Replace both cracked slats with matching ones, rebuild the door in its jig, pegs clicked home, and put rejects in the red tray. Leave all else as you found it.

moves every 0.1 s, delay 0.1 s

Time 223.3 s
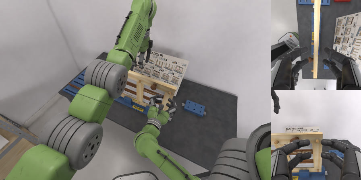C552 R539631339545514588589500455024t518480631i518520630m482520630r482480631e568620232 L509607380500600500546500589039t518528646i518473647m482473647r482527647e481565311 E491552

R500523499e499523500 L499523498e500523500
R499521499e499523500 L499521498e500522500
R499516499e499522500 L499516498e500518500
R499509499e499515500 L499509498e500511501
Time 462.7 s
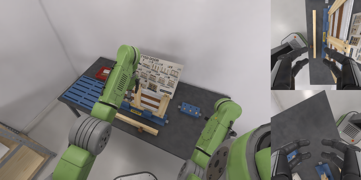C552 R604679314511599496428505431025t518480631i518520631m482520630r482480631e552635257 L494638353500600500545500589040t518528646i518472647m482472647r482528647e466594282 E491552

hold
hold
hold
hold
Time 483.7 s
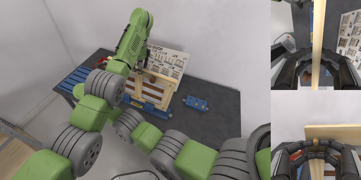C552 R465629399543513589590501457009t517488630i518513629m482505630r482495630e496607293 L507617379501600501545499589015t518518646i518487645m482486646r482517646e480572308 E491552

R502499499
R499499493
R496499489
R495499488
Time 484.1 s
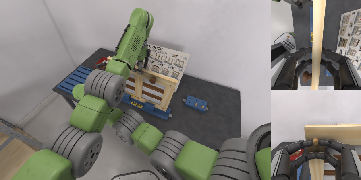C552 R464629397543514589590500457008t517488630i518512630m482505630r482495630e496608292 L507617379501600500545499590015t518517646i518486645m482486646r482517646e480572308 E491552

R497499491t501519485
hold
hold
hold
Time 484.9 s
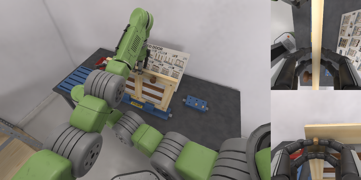C552 R463629396543514589590500457008t519488631i518513631m482505630r482495630e496608291 L507617378501600500544500590015t518516646i518485646m482486646r482516646e480572308 E491552

Rt500498500i500501500m500501500r500499500
Rt500498500i500502500m500501499r500499499
Rt500498499i500502499m500502499r500498499
Rt499495499i500505499m500506499r500494499 Lr500455471
Rt499493500i500509499m500513500r500488500
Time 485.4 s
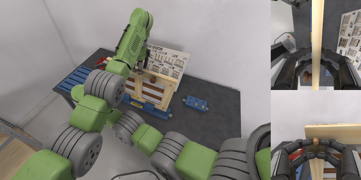C552 R464629396543514589590501457013t519485631i518515631m482507630r482492631e496608291 L507617378501600500544500590015t518516646i518485646m482486646r482516646e480572308 E491552

Rt500496501i500506500
Rt500498500i500502500
Ri500499500
hold
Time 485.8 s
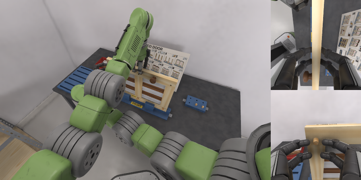C552 R464629396543514589590501457026t519480631i518522631m482519630r482482631e496608291 L507617378501600500544500590015t518516646i518485646m482486646r482516646e480572308 E491552

Ri500499500r500499500
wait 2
R497499490
R493500481500501500500
R493501469500502501500
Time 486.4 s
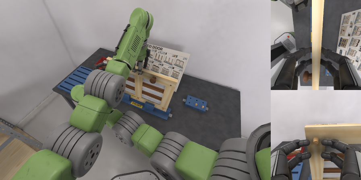C552 R463629395543514589590500457025t519479630i518520630m482520630r482480631e496609290 L507617378501600500544500590015t518516646i518485646m482486646r482516646e480572308 E491552

R498501461499503502500
R515504460497506503500
R533507464496509505500
R543510468495511507500
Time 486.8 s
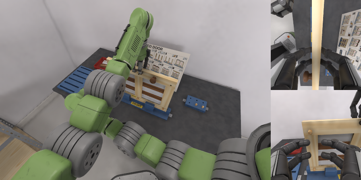C552 R464630381546517587588502453025t519479630i518520630m482520630r482480631e499614282 L507617378501600500544500590015t518516646i518485646m482486646r482516646e480572308 E491552

R545510469495512507500
R546510470495513507500
R546510470495513507500
R546509469495513507500
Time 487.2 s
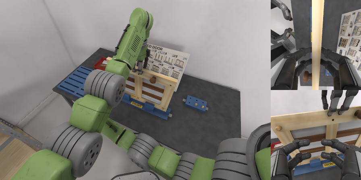C552 R482635367556529578580507440025t519479630i518520630m482520630r482480631e510622275 L507617379501600500544500590015t518516646i518485646m482486646r482516646e479572308 E491552

R545510469495512506500
R546510470495512506500
R546510470495513507500
R546510470495513507500
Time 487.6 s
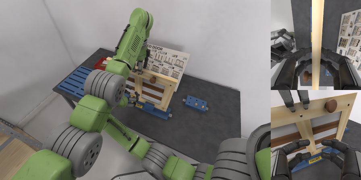C552 R501640354563540566569510428025t519479630i518520630m482520630r482480631e523627268 L507617379501600500544500590015t518516646i518485646m482486646r482516646e479572308 E491552

R546510470495512506500
R547510471494512507500
R548510473494512507500
R549511476494512508500
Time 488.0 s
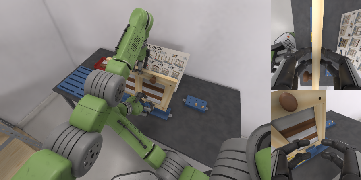C552 R520645342568552552555510417025t519479630i518520630m482520630r482480631e535628260 L507617379501600500544500590015t518516646i518485646m482486646r482516646e479572308 E491552

R550512478493512508500
R551512481493512509500
R552513484493511510500
R553514489493510511500
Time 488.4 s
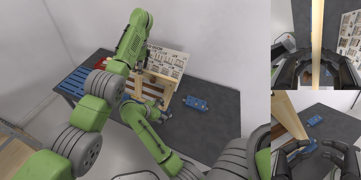C552 R541650333567565536540508409025t519479630i518520630m482520630r482480631e546629252 L507617379501600500544500590015t518516646i518485646m482486646r482516646e479572308 E491552

R554514494492509512500
R554514501492508513500
R553515507492507514500
R550516514493506515500
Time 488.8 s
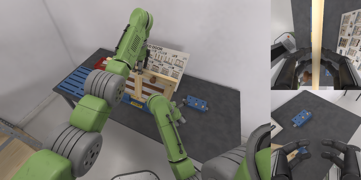C552 R563657330557580519527503404025t519479630i518520630m482520630r482480631e548631248 L507617379501600500544500590015t518516646i518485646m482486646r482516646e479572308 E491552

R547516520494506516500
R543516526495505517500 Lr500455470
R539517530496504517500
R536517533497503518500
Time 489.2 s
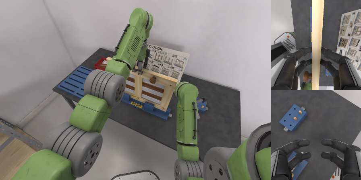C552 R583665338538592506519499402025t519479630i518520630m482520630r482480631e550631261 L507617379501600500544500590015t518516646i518485646m482486646r482516646e479572308 E491552

R533516535498503518500
R530516537499503518500
R528516539499503518500
R525517540500503518500
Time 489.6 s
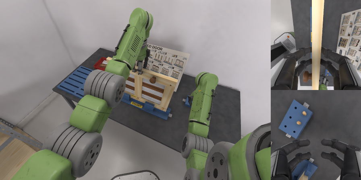C552 R596673352512599499514498401025t519479630i518520630m482520630r482480631e561627282 L507617379501600500544499590015t518516646i518485646m482486646r482516646e479572308 E491552

R522519539501502517500
R515523527501502512500
R509526515502501506500
R503525505502501502500
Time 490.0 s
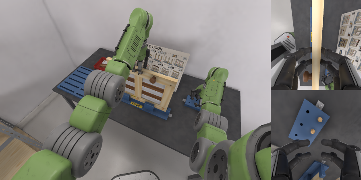C552 R603682367488599497512498401024t519479630i518520630m482520630r482480631e575617300 L507617378501600500544500590015t518516646i518485646m482486646r482516646e479572307 E491552

R501519500
R500510499
hold
hold
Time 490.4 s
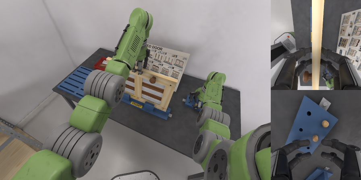C552 R604691369486599498511499401025t519479630i518520630m482520630r482480631e577617303 L507617378501600500544500590015t518516646i518485646m482486646r482516646e479572308 E491552

hold
hold
hold
R498498498
hold
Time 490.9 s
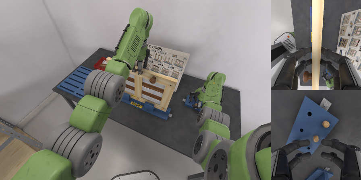C552 R605691369486599498511500401025t519479630i518520630m482520630r482480631e577617303 L507617378501600500544500590015t518516646i518485646m482486646r482516646e479572308 E491552

hold
hold
R499502498
R499506498500499500500
R499507498
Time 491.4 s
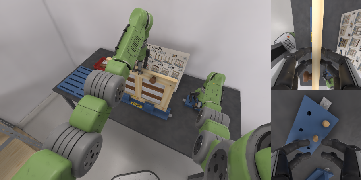C552 R604692369486599498511500401025t519479630i518520630m482520630r482480631e576618302 L507617378501600500544500590015t518516646i518485646m482486646r482516646e479572308 E491552

R499506498
hold
hold
R499499499
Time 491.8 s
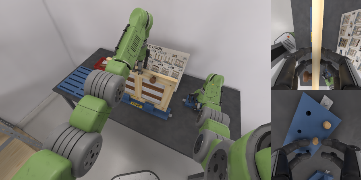C552 R604694369486599498512500401025t519479630i518520630m482520630r482480631e577618303 L507617378501600500544500590015t518516646i518485646m482486646r482516646e479572308 E491552

Rt500503500i500497500m500498500r500503500
Rt500505500i500495500m500495500r500505500
Rr500505500
Rt500504500i500495500m500495500r500505500
Ri500495500m500495500r500505500
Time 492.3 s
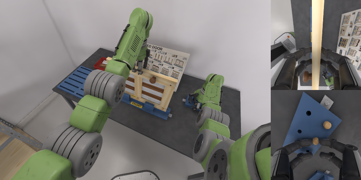C552 R604694369486599498512500401016t519484630i518516630m482516630r482484631e577618303 L507617378501600500544500590015t518516646i518485646m482486646r482516646e479572308 E491552

Rt500503500i500495500m500495500r500505500
Rt500503500i500495500m500495500r500505500
Rt500498500i500501500m500495500r500505500
Rm500495500r500505500
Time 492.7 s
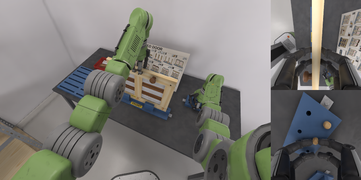C552 R604694369486599498512500401010t519486631i518513631m482510630r482490631e577618303 L507617378501600500544500590015t518516646i518485646m482486646r482516646e479572308 E491552

Ri500501499m500495500r500505500
Rt500504498i500494497m500496497r500505497 Lt500468482i500542471m500542472r500455469
Rt500513494i500482490m500485490r500515489
Rt500501500i500500501m500497500r500502499
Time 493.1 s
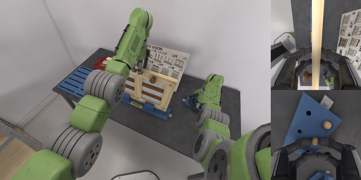C552 R604694369486599498512500401010t519486630i518512630m482506630r482494630e577618303 L507617378501600500544500590015t518516646i518485646m482485646r482516646e479572308 E491552

Rt500506498i500492496m500491496r500509495
Rt500512493i500481487m500482488r500519487
Rt500520487i500472477m500473476r500528476
hold
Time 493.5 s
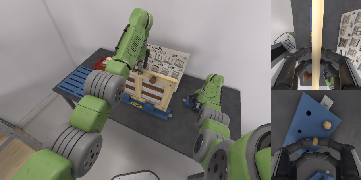C552 R604694369486599498512500401008t519487630i518512630m482506630r482494630e577618303 L507617378501600500544500590015t518516646i518485646m482485646r482516646e479572308 E491552

Rt500519487i500471478m500472476r500529476
Ri500471477r500527477
hold
hold
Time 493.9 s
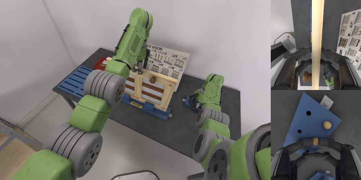C552 R604694369486599498512500401007t519488630i518512630m482505630r482496630e577618303 L507617378501600500544500590015t518516646i518485646m482485646r482516646e479572308 E491552

R500491498
R500482498
R499475498
R497473497
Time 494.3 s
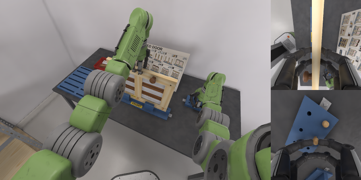C552 R604690369486599498511500401007t519488630i518512630m482505630r482496630e576618302 L507617378501600500544500590015t518516646i518485646m482485646r482516646e479572308 E491552

R492469489501498496500
R486468480502497491500
R478474470503496487500
R473480464504495484500
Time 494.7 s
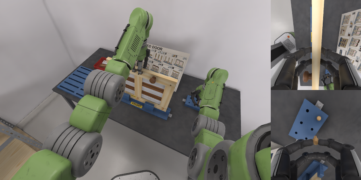C552 R601677363495600501514502401007t519488630i518512631m482505630r482496630e571621295 L507617378500600500544500590015t518516646i518485646m482485646r482516646e479572308 E491552

R470484462504495483500
R469484464504495483500
R468484466504494483500
R467485468505494483500
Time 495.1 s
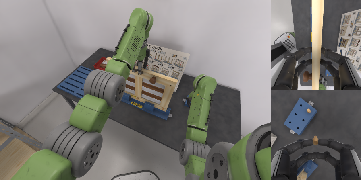C552 R590670349520598510522505403007t519488630i518512631m482505630r482496630e557630275 L507617379501600500544500590015t518516645i518485646m482485646r482516646e479572308 E491552

R464484471505495483500
R461483473506495483500
R457483478506494483500
R454482483507493484500
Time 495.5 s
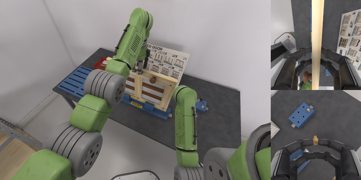C552 R575663338542588521531507405008t519488630i518512631m482505630r482496630e548633254 L507617379501600500544500590015t518516646i518485646m482485646r482516646e479572308 E491552

R452482490507493485500
R453483496508492486500
R453483502508490486500
R454483505508489487500i501470476
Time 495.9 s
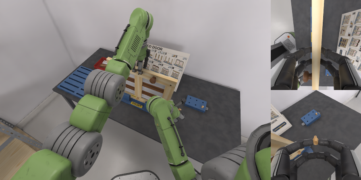C552 R556655335557574536543510410008t519488630i518512631m482505630r482496630e549633245 L507617379501600500544500590015t518516645i518485646m482485646r482516646e479572308 E491552

R455482508509489488500
R456483510509488488500
R457483512509488488500
R457483514509488488500
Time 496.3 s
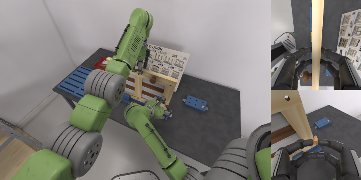C552 R538647339562558554560511420008t519488630i518512631m482505630r482496630e548633249 L507617379501600500544500590015t518516646i518485646m482485646r482516646e479572308 E491552

R458483515509487489500
R459483516508487489500
R460483516508487489500
R460483516509487489500
